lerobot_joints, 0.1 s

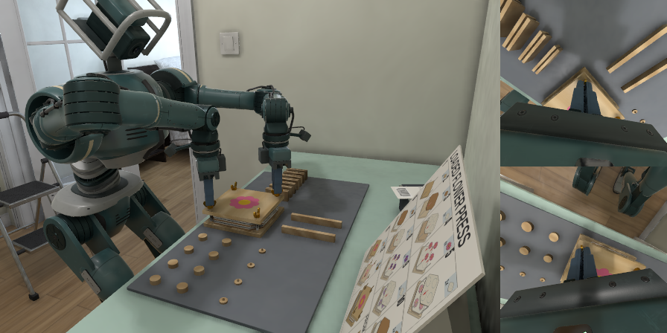R joints 109 28 -108 121 -80 74 52, 345 -72 840, 0 0 -100, -59 81 0, 3. L joints 84 22 -82 90 84 -96 -76, 477 57 839, 0 0 -100, 59 -81 0, 3. Torso joints 270. Base. Camera 818 -813 1232, -41 85 -33, 91 42 -4
{"right_j1.pos": 108.5, "right_j2.pos": 28.3, "right_j3.pos": -108.4, "right_j4.pos": 121.0, "right_j5.pos": -80.2, "right_j6.pos": 74.1, "right_j7.pos": 52.4, "right_grip.pos": 3, "left_j1.pos": 84.1, "left_j2.pos": 21.8, "left_j3.pos": -81.7, "left_j4.pos": 90.1, "left_j5.pos": 84.4, "left_j6.pos": -96.0, "left_j7.pos": -76.5, "left_grip.pos": 3, "t1.pos": 269.7, "forward.pos": 0.0, "left.pos": 0.0, "turn_left.pos": 0.0}

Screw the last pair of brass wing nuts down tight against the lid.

{"right_j1.pos": 109.3, "right_j2.pos": 28.1, "right_j3.pos": -108.9, "right_j4.pos": 120.8, "right_j5.pos": -79.5, "right_j6.pos": 73.5, "right_j7.pos": 67.6, "right_grip.pos": 0, "left_j1.pos": 85.4, "left_j2.pos": 21.9, "left_j3.pos": -83.2, "left_j4.pos": 90.2, "left_j5.pos": 85.7, "left_j6.pos": -94.9, "left_j7.pos": -91.2, "left_grip.pos": 0, "t1.pos": 268.4, "forward.pos": 0.0, "left.pos": 0.0, "turn_left.pos": 0.0}
